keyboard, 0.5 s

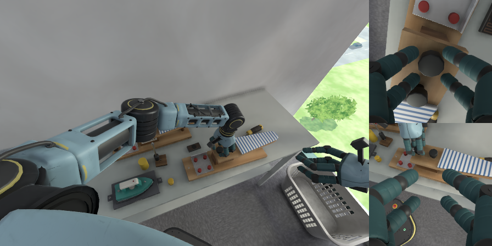R 356 442 209, -53 62 58, 78 10 61, 26, tips 19 -21 131, 19 21 131, -19 21 131, -19 -21 131. L 159 637 355, 0 100 0, -59 0 81, 25, tips 19 21 131, 19 -21 131, -19 -21 131, -19 21 131. Base. Head 23 52. Camera 1570, 0 79 62, 100 0 0

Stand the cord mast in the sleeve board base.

R> d29 f57 w56 k27 e13 l11 x1
